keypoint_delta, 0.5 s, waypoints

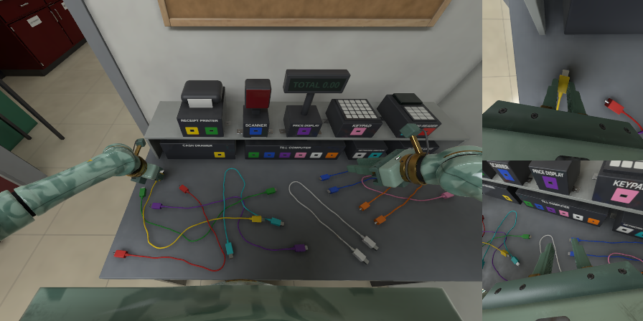R 332 432 308, -36 73 58, 85 -1 53, 35. L -322 607 381, 9 94 33, 97 0 -26, 18. Base. Head 0 53. Camera 628, 0 80 60, 100 0 0

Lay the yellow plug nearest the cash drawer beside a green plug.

R500500500 L502502499485499506519499498 B500500500
